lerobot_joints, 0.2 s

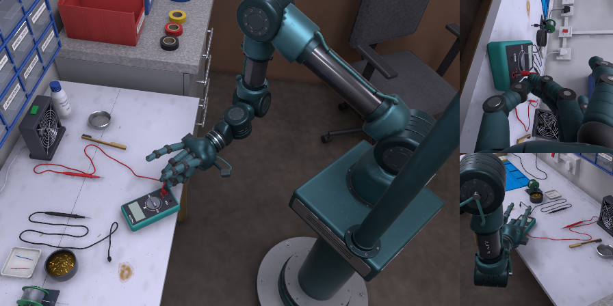R joints -20 60 129 -78 -19 -93, 367 456 821, -3 97 -25, 3 25 97, 0, tips 0 -13 144, 35 78 145, 12 -5 143, -12 -1 146, -35 78 145. Camera -127 763 1654, 43 -46 -77, -64 -76 9
{"j1.pos": -19.9, "j2.pos": 60.4, "j3.pos": 129.0, "j4.pos": -78.0, "j5.pos": -19.5, "j6.pos": -93.1, "grip.pos": 0, "thumb_x.pos": 0.0, "thumb_y.pos": -13.3, "thumb_z.pos": 144.5, "index_x.pos": 34.5, "index_y.pos": 77.5, "index_z.pos": 145.0, "middle_x.pos": 11.5, "middle_y.pos": -4.8, "middle_z.pos": 143.4, "ring_x.pos": -11.5, "ring_y.pos": -1.5, "ring_z.pos": 145.6, "little_x.pos": -34.5, "little_y.pos": 77.6, "little_z.pos": 145.3}

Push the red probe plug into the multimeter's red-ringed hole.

{"j1.pos": -19.9, "j2.pos": 60.7, "j3.pos": 128.9, "j4.pos": -78.1, "j5.pos": -19.5, "j6.pos": -93.3, "grip.pos": 0, "thumb_x.pos": 0.0, "thumb_y.pos": -0.6, "thumb_z.pos": 138.7, "index_x.pos": 34.5, "index_y.pos": 78.0, "index_z.pos": 145.4, "middle_x.pos": 11.5, "middle_y.pos": -7.8, "middle_z.pos": 141.5, "ring_x.pos": -11.5, "ring_y.pos": -9.4, "ring_z.pos": 141.8, "little_x.pos": -34.5, "little_y.pos": 77.6, "little_z.pos": 145.4}
